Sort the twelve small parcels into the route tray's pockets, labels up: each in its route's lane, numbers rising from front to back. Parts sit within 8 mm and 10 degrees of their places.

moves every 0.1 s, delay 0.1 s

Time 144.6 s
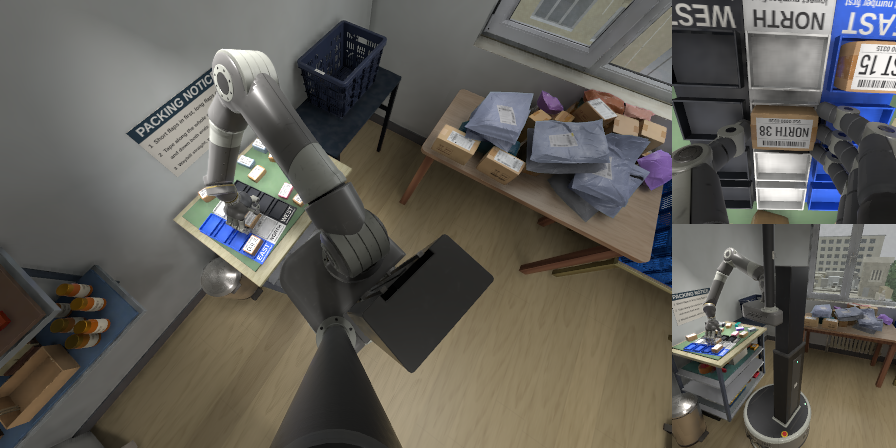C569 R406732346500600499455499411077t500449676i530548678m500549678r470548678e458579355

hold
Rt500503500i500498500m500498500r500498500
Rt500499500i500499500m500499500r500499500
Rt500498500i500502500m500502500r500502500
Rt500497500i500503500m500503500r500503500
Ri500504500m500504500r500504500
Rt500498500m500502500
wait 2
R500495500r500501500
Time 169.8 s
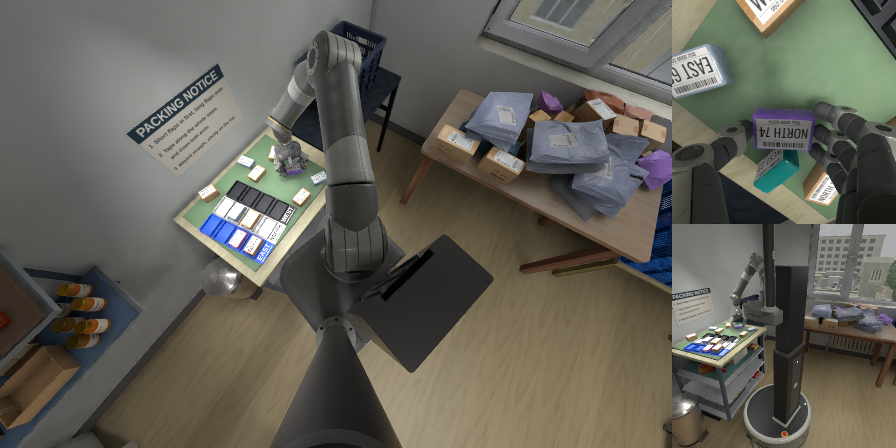C569 R446725409500600500403500477073t500451676i530545678m500547678r470546678e498579373

R456487474500486499500
R455494473499485500500
R455497473499485500500e475505495
R455499472500485500500t500505499i500497499m500496499r500496499e473507495
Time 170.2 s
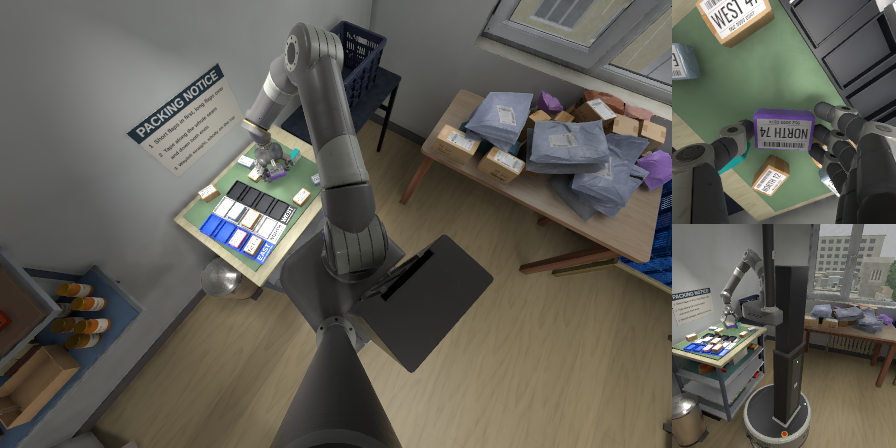C569 R430720399500600500409500459072t500451676i530545678m500547678r470546678e489578370

R454500472500485500500
R454500472500485501500
R455500472500485501500
R455500473500486500500
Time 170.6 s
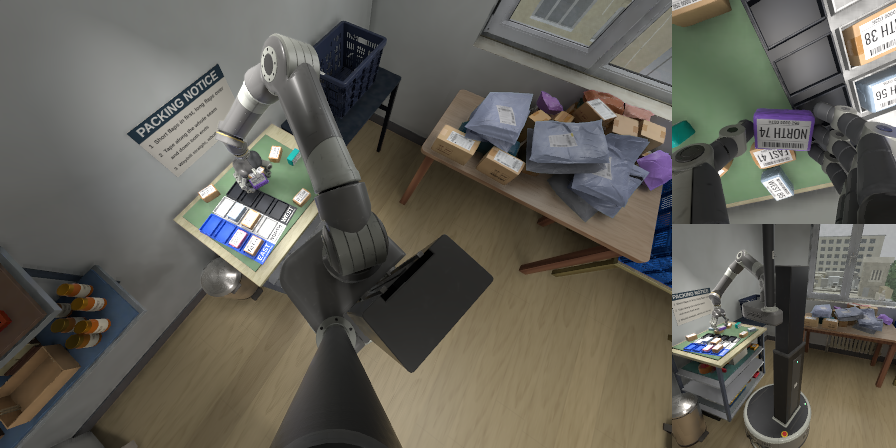C569 R408720385500600500422500437071t500451676i530544678m500546678r470545678e473582366

R455500472500486500500
R454500473500485501500
R455501473500485501500e472516488
R457502474500486500500e473518487
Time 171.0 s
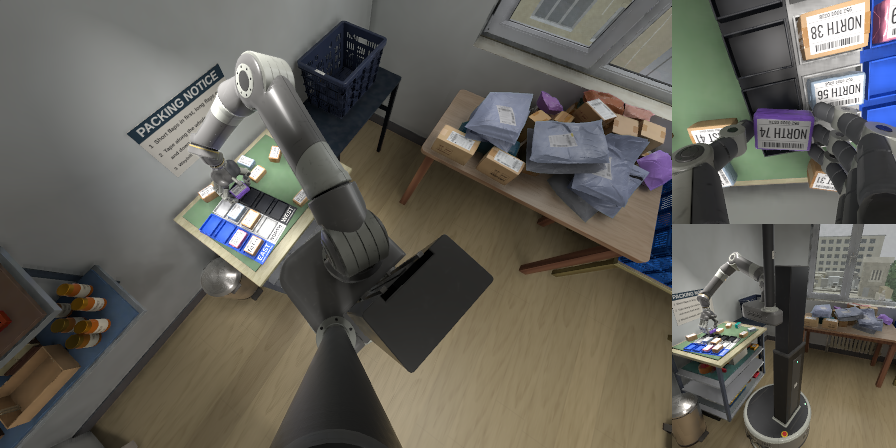C569 R388721373500600500439500421070t500452676i530544678m500545678r470544678e460588360

R460505476500487500500
R468508481500490501500
R479509487501493501500
R490506494
